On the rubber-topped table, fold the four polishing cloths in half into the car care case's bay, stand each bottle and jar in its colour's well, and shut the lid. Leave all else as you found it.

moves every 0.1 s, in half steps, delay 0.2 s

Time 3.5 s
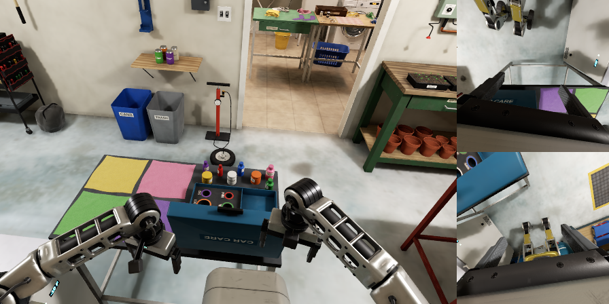C540 R544665346500600500595500468110e583623287 L460676342500600500405500531110e402636302

hold
L499494507503490500500
L498484517506476497500
L496478524508468497500
L494478527508466497500
L494478527508466494500
L495478526508466494500
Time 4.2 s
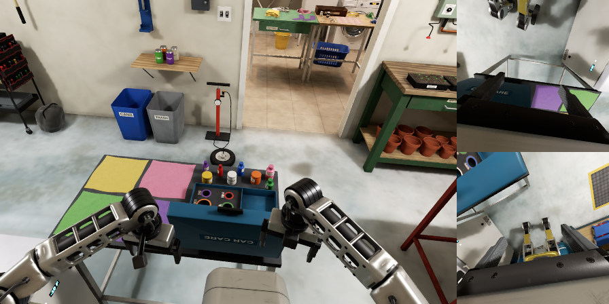C540 R544665346500600500595500468110e583623287 L460672346501600505401501514110e403635300

L495476526508464494500
L495476526508464494500
L495478526508466494500
L495478526507466493500
L495478528508466491500
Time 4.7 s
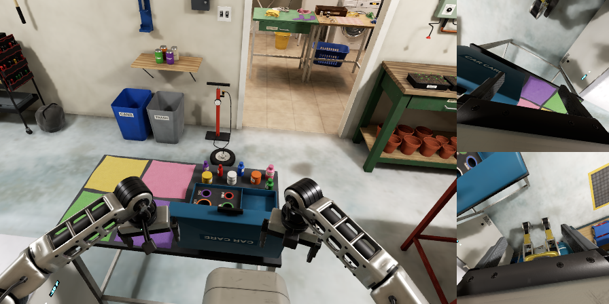C540 R544665346500600500595500468110e583623287 L458666353504599513402506482110e405632298

L495478528508466491500
L495476526507466490500
L495476526507466490500
L495478526507466490500e503498506
L495478526507468490500e500502508
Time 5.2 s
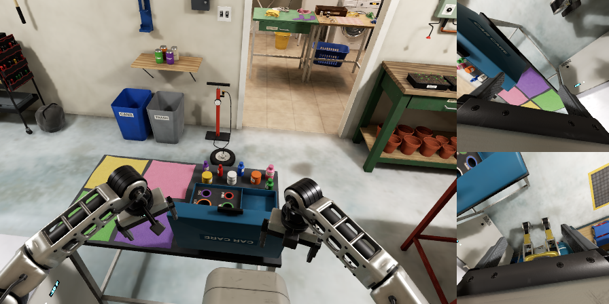C540 R544665346500600500595500468110e583623287 L457660360507598521414517452110e408629297

L495478526505468489500
L495476526507466487500
L495476526507466487500e502502510
L495476526505468486500e500504514
L494478527505468486500e506498508
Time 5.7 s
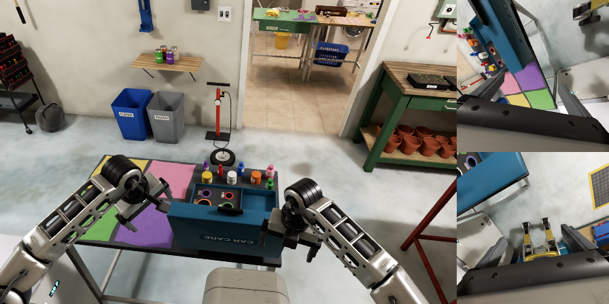C540 R544665346500600500595500468110e583623287 L456654367510595529435528429110e409627297

L495476526505468486500e506496505
L495476526505468486500e503500511
L497478527505468486500e503500511
L497478527504468484500
L495476526505468483500
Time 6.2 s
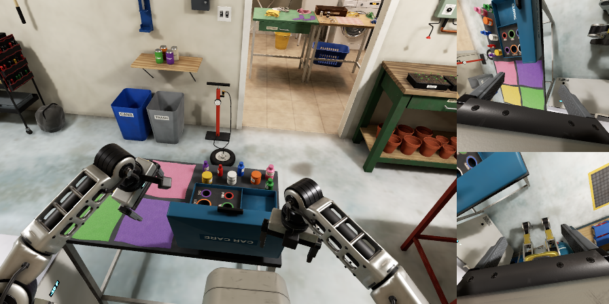C540 R544665346500600500595500468110e583623287 L454647374512592537463538415110e410628300

L495476526505468483500
L495476526505470483500e503502511
L495476526504470482500e502506516
L494478527504470482500e506500511
L495476526504470482500e507498510
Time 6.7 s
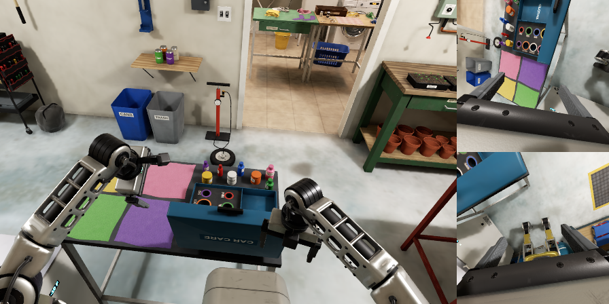C540 R544665346500600500595500468110e583623287 L453641381515589544496545411110e412627302

L495476526504470482500e505502513
L495478526505470480500e505502513
L494478527504470479500e507498510
L495476526504472479500
L496474524504472479500
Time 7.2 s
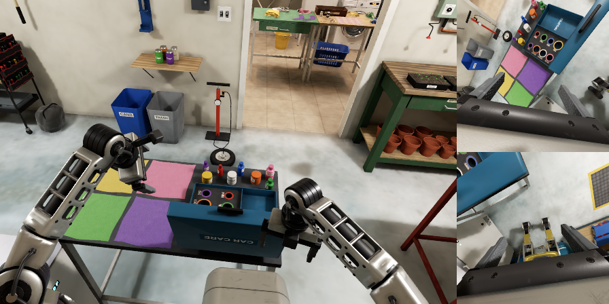C540 R544665346500600500595500468110e583623287 L451635388517584551529546416110e414627305

L496476524504472479500e508500515
L495476526502472477500e506504520
L494478527502472477500
L494476527502472477500
L495474526502474477500
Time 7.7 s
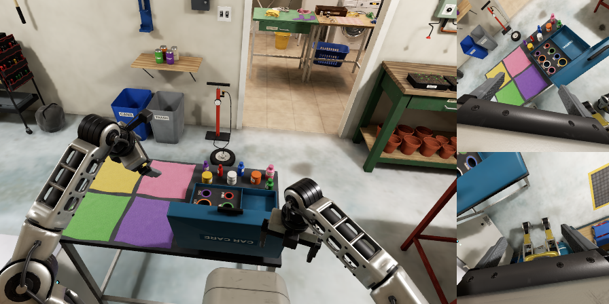C540 R544665346500600500595500468110e583623287 L450628395520579558559538428110e416626308

L495476526502474477500
L495476526502474474500e509502517
L495476526502474474500e506506520
L495478526502474474500
L495476526502474474500
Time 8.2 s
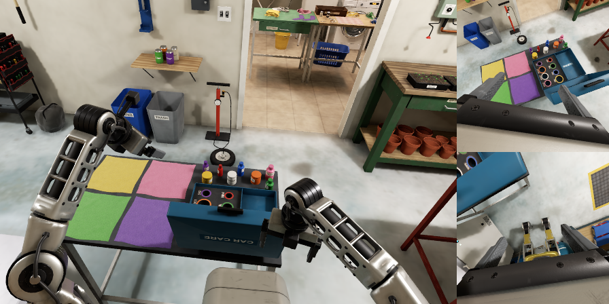C540 R544665346500600500595500468110e583623287 L449621402522574564581523447110e420625312

L495474526501476473500
L495476526501476473500
L498482520502482480500
hold
hold
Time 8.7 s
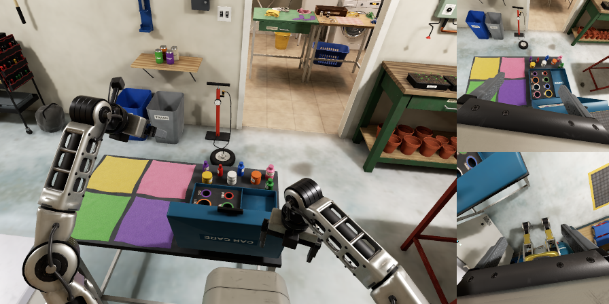C540 R544665346500600500595500468110e583623287 L447615409523568570594501467110e425625316

hold
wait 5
B500500498
B500500492
L500500500 B500500483
B500500473
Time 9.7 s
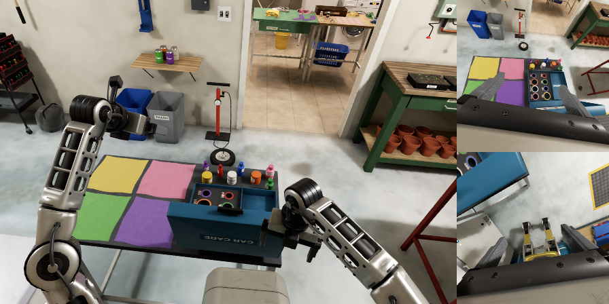C540 R544665346500600500595500468110e583623287 L448615409523567571595500469110e425625316

L503500500 B500500464
R503500500 B500500456
L503500500 B500500449
R501500499 B500500442
L501500501 B500500435
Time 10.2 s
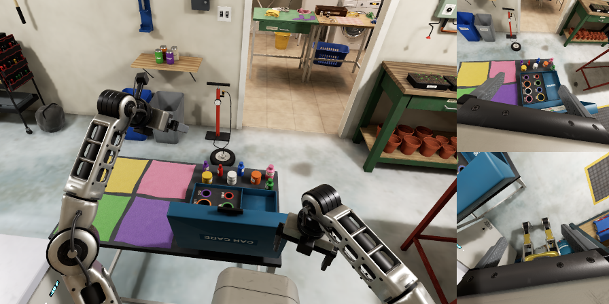C540 R554665341500600500591500458110e587623278 L465615415531567568591500458110e433625325

L501500501 B500500430
L503500500 B500500425
B500500422
R501500499 B500500419
B500500418
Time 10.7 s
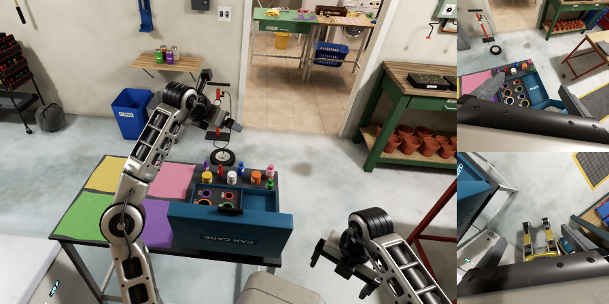C540 R574665327500600500578500437110e591623257 L507615420546567558578500437110e453625341

B500500418
B500500418
B500500420
B500500423
B500500427
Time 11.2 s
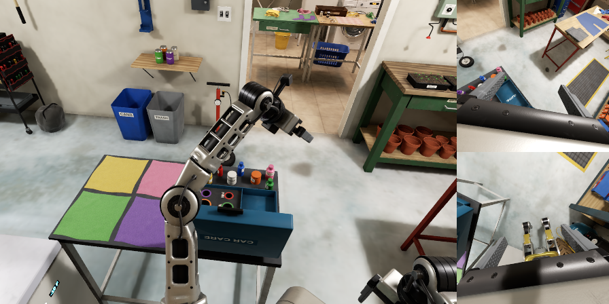C540 R594665302500600500555500417110e588623231 L557615412562567541555500417110e482625352

B500500431
B500500437
B500500444
R499500501 B500500451
L499500501 B500500458
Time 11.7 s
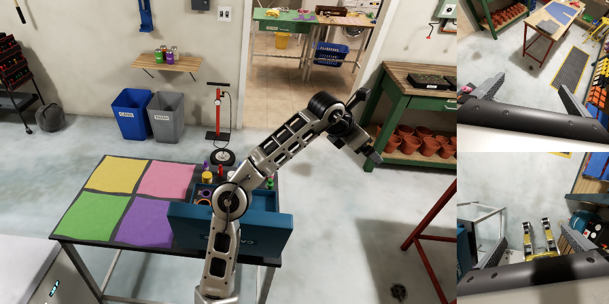C540 R604665277500600500531500405110e580623210 L598615392570567523531500405110e510625355

B500500467
L497500503 B500500476
R500500503 B500500485
L497500503
B506500499
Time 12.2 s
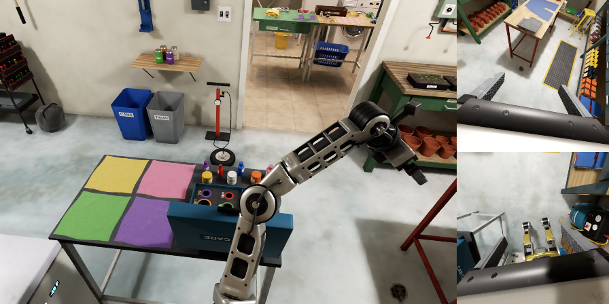C540 R606665263500600500517500401110e573623200 L617615378573567513517500401110e525625354

B515500500
B527500500
B537500500
B547500500
B554500500
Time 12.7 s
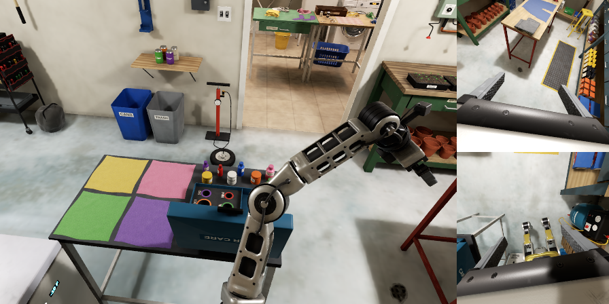C540 R612665263500600500516500401110e578623201 L623614378574567512516500401110e531625355

L503500500 B560500500
B564500500
B567500500
B567500500
B566500500
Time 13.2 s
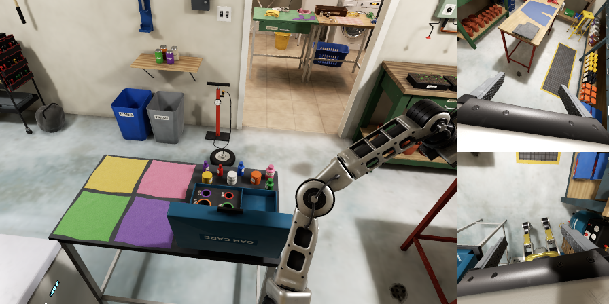C540 R641665268500600500516500401110e607623205 L653615382573567512516500401110e560625359

B563500500
B558500500
B551500500
B543500500
B533500500
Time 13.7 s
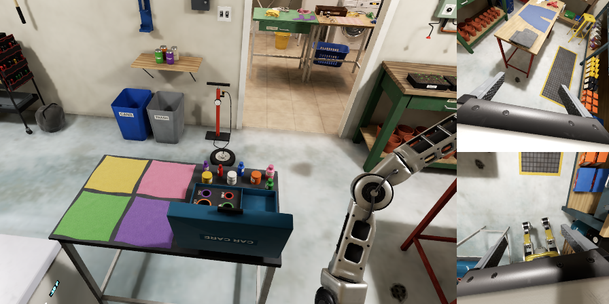C540 R676665273500600500516500401110e642623211 L688615388573567512516500401110e595625365

B523500500
B512500500
B505500502
B505500507
B511500515
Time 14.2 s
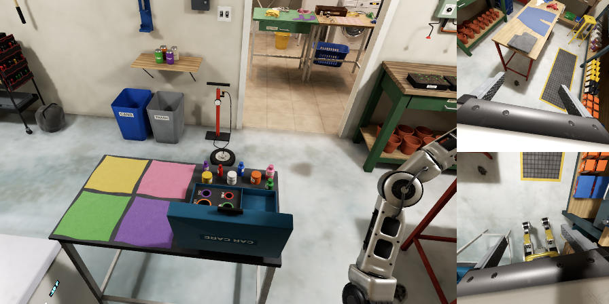C540 R692665276500600500516500401110e658623214 L704615391573567512516500401110e611625367

B518500523
R503502503 L503504503 B524501530
L500502503 B529501537
B535501545
R501500501 B540502551
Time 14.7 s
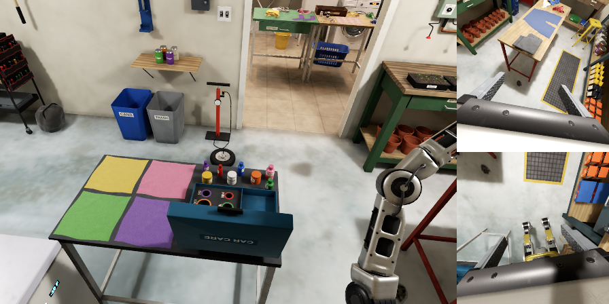C540 R698665284500600500522500402110e668623219 L702615399572567517522500403110e611625370

L501502501 B544503557
B548503563
B552503568
L500500500 B555503572
B558504576
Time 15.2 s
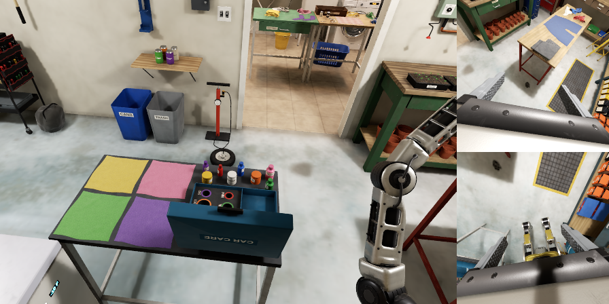C540 R713665310500600500541500409110e696623241 L694615424568567531541500409110e611625377

R499500501 B560505579
R497500503 B562505582
B564505583
L499500501 B565505584
B565505584
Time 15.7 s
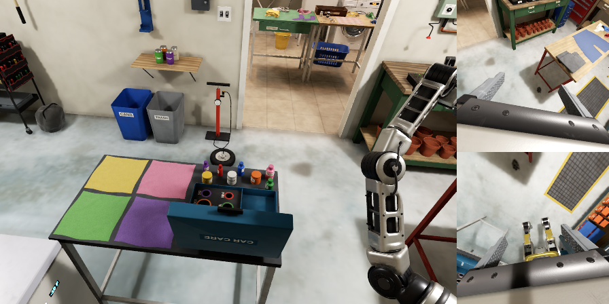C540 R725665352500600500565500424110e729623282 L675615456556567549565500424110e608625388

B564505584
B562505583
B561505581
B559504578
B557504574
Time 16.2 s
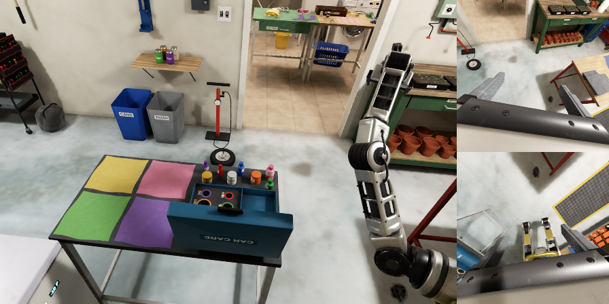C540 R725665401500600500586500448110e750623335 L645615484538567564586500448110e602625398

B554503570
B550503565
B546502560
L501500499 B541502554
B537502548
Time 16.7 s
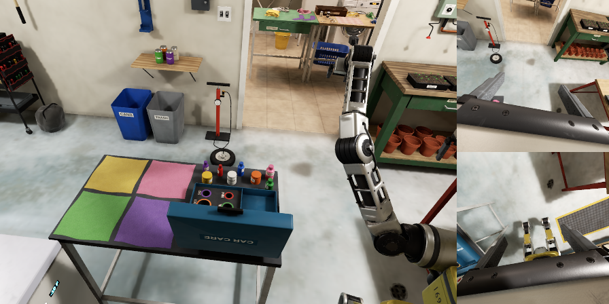C540 R712665441500600500596500473110e754623384 L612615499520567572596500473110e595625405

R501500499 B531502541
B526501534
L501498499 B520500527
B515500519
B509500511
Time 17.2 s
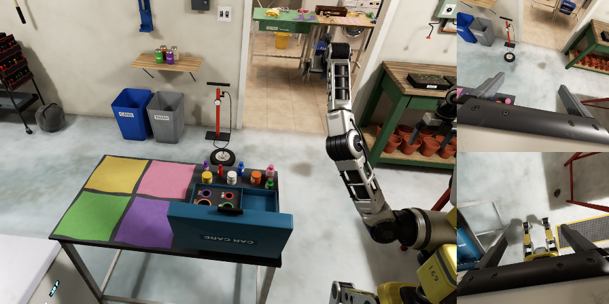C540 R699665464500600500600500490110e750623415 L590615504507567574600500490110e589625408

R501498499 L503500500
B505500500
L501498499 B513500500
B523500500
B532500500
